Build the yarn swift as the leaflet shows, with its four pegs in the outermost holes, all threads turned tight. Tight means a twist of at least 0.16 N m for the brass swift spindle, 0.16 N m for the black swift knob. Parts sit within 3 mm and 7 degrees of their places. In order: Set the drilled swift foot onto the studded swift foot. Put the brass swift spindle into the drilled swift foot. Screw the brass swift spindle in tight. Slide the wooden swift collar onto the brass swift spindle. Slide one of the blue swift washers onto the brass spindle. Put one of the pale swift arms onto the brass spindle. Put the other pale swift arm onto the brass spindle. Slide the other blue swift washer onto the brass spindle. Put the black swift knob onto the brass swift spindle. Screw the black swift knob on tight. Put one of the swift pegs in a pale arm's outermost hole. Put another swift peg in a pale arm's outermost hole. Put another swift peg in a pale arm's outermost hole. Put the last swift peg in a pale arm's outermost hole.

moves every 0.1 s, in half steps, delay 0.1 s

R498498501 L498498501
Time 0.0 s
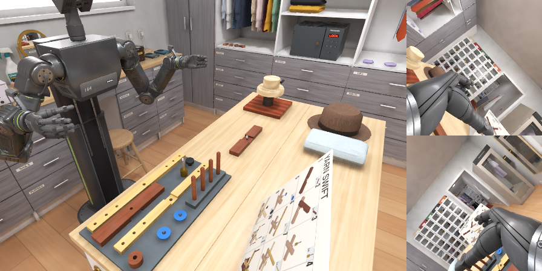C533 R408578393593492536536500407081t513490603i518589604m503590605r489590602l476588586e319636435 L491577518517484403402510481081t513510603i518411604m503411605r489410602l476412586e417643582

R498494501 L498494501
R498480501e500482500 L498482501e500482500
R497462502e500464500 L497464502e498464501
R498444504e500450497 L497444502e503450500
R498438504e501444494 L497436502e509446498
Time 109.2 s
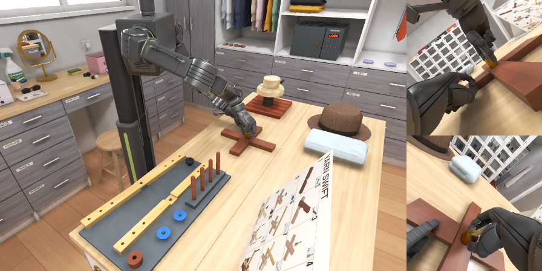C533 R550650478500600500574500433020t507523604i522556605m505555604r491535548l482534543e498568439 L551662503531587461428549550000t528434579i524408602m504467554r492468549l482468546e484622597

R499462502t500499499i500501499m501503500e509460501 L485482519
R496454502t500499499i500503499m500504499e509452501 L477472535503504502500
R496448502t503491500i499509500m500509500r500500502l500500502e507448500 L468464553503506502500i498511502
R496448502t505486501i499514501m500514501r500498502l500499503e502462497 L462458568502510504500i499504500
R497448501t506488501i498511501m500511501r499500505l501498503e493474486 L458452578502510504500i501490498
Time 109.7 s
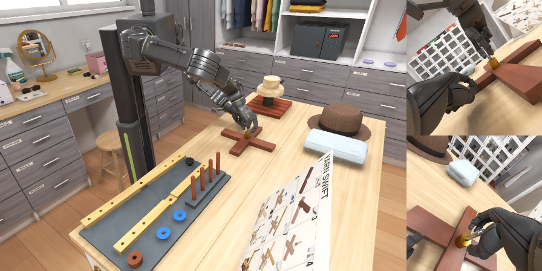C533 R550643478500600500574500432028t505520603i522559604m506561604r492534549l482534543e500559439 L548658508530587462429547552000t528434579i522421606m504467554r492468549l482468546e484621604

R498448499498500499500t505494501m500505500l500499504 L456450581501510503500i502487497
R488444485499500494500i499502500m499500500r499500502 L456450581501510503500i502490498
R471442464500500486500r500500502 L456452581501512503500i501494498
R456448440498500474500t501500500m500499500r500500502l500500501e448466437 L461456575503510502500e499456564
R446458426494500465500l500500501e446456440 L465460563503508502500e498444573
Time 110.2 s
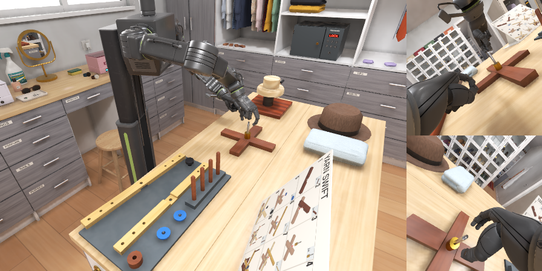C533 R548631476503600500574498432049t512509604i520570605m505571605r492533553l482533548e496553434 L539648526525588461432545557000t528434579i524410603m504467554r492468549l482468546e483611625

R437470418490500460500l500500501e454440458 L473472545502506501500
R432476410488502463500e461426472 L485484526
R429480401489502473500e443444460
R425484391489502488500e404484432 L498498503
R422488389487502498500e366524412
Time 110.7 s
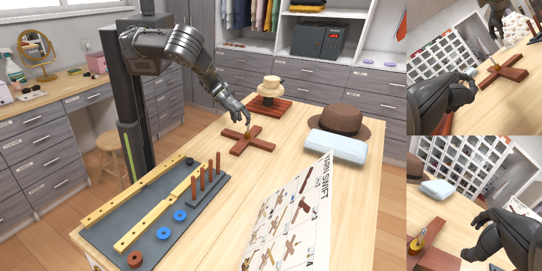C533 R536624458529596493570475433049t512508604i520570605m506570605r492534555l482533549e485540423 L534642535523589461434544561000t528434579i524408602m504467554r492468549l482468546e482603636

R419494387488504504500e339542411
R420496388487504506500e323556427
R422498389488506507500e313562446
R424502390491510506500e312562472
R423504387492516504500
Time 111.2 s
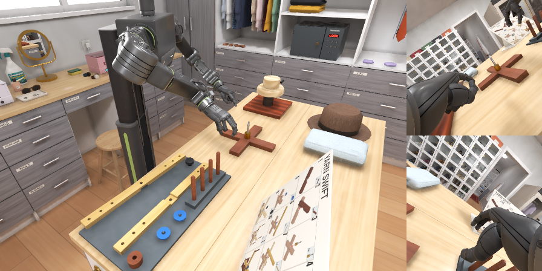C533 R521622436528595486569470434049t512508604i520570605m506570605r492534555l482533550e450548406 L534642534523589461434544561000t528434579i524408602m504467554r492468549l482468546e482603636

R422506386493520503500e351540505
R422508386492524502500e378520515
R422510386492524502500e400498518
R423512387492524502500e419488518
R423512387494524501500e434488521
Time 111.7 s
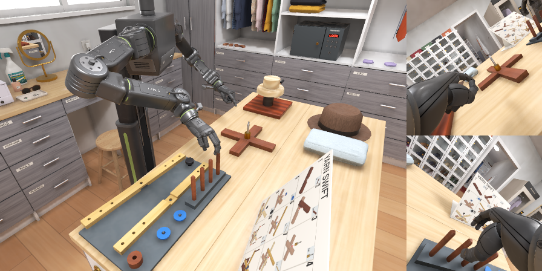C533 R505624412522595478561469428049t512508604i520570605m506570605r492534555l482533550e418556407 L534642535523589461434544561000t528434579i524408602m504467554r492468549l482468546e482603636

R424514390494524501500
R424516390496524502500
R424520390496524502500
R424522390497524501500
R424524390496526499500
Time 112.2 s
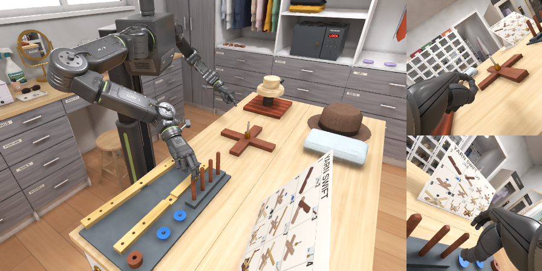C533 R487628384515594471547467418049t512508604i520570605m506570605r492534555l482533550e405553411 L534642535523589461434544561000t528434579i524408602m504467554r492468549l482468546e482603636

R425526391496524499500e488504507
R425528391497524501500e492508504
R426530394503524502500
R431530397514522504500
R437530406526520508500
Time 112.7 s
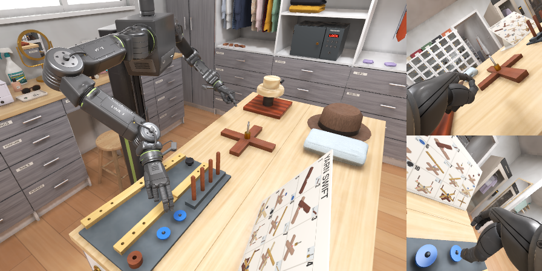C533 R472633362510594467533466412049t512508604i520570605m506570605r492534555l482533550e402554413 L534642534523589461434544561000t528434579i524408602m504467554r492468549l482468546e482603636

R447528417535516509500
R452528423541514507500
R453532426541510507500
R460532433531508504500
R471530450
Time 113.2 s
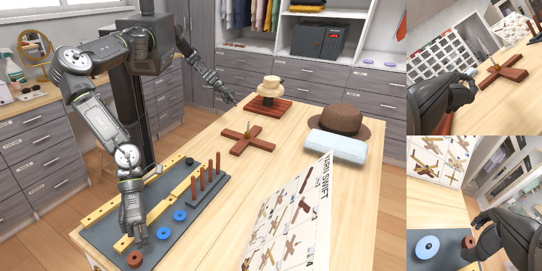C533 R457642342501600492522492403049t512508604i520570605m506570605r492534555l482533550e411552409 L534642534523589461434544561000t528434579i524408602m504467554r492468549l482468546e482603636

R482522469507504500500
R490512486
hold
hold
hold
